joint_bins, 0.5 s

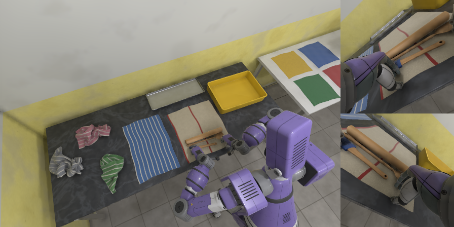R joints 100 24 -111 129 -153 94 -65, 375 -12 15, 0 0 -100, 100 -3 0, 29, tips 15 24 125, 21 68 125, 4 67 125, -12 66 122. L joints 29 59 -33 139 17 -76 59, 377 207 15, 0 0 -100, -100 0 0, 23, tips 15 -28 124, 21 -66 125, 4 -66 125, -12 -66 122. Torso joints 429. Base. Camera 98 532 1308, 45 -19 -87, -38 -92 0

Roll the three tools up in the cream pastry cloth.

128 128 128 129 128 129 128 31 128 132 128 128 123 128 128 123 128 128 120 128 128 128 128 128 128 128 128 18 128 123 128 128 133 128 128 134 128 128 134 128 128 128 128 128
